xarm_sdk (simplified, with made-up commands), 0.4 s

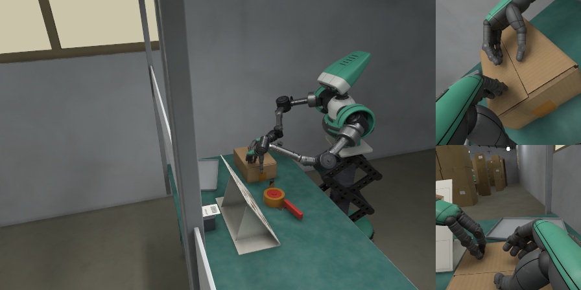R 573 110 128, 32 71 -62, 93 -14 33, 36, tips 15 20 125, 21 71 125, 4 71 125, -12 72 122, -29 73 109. L 587 232 118, 1 -1 -100, -24 97 -2, 96, tips 15 12 123, 21 -106 124, 4 -106 126, -13 -107 122, -28 -104 102. Base. Camera 832 1732 1021, -2 -89 -45, -100 4 -5
right.set_servo_cartesian([573.4, 110.3, 128.1, 152.2, -45.2, 102.2])
right.set_gripper_position(318)
right.move_thumb(15.0, 20.1, 124.6)
right.move_index(20.8, 71.1, 125.0)
right.move_middle(3.7, 71.1, 125.0)
right.move_ring(-12.4, 72.3, 121.9)
right.move_little(-28.9, 73.2, 109.4)
left.set_servo_cartesian([587.1, 232.0, 118.4, -179.1, 0.6, -166.0])
left.set_gripper_position(850)
left.move_thumb(15.1, 12.5, 122.9)
left.move_index(20.8, -105.8, 124.2)
left.move_middle(3.7, -105.9, 125.9)
left.move_ring(-12.5, -106.9, 121.8)
left.move_little(-28.1, -104.1, 102.4)
base.move(0.0, 0.0, 0.0)

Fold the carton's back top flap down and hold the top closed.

right.set_servo_cartesian([572.7, 110.9, 123.6, 152.8, -45.3, 101.8])
right.set_gripper_position(328)
right.move_thumb(13.0, 19.6, 125.0)
right.move_index(20.8, 71.3, 125.1)
right.move_middle(3.7, 71.2, 125.1)
right.move_little(-31.5, 71.8, 108.9)
left.set_servo_cartesian([587.1, 232.2, 116.8, -179.6, 0.4, -166.2])
left.move_thumb(14.9, 12.3, 122.8)
left.move_index(20.7, -105.8, 124.3)
left.move_middle(3.7, -106.0, 124.8)
left.move_ring(-12.5, -107.1, 121.8)
left.move_little(-28.0, -104.2, 102.5)
base.move(-0.1, 0.0, 0.0)
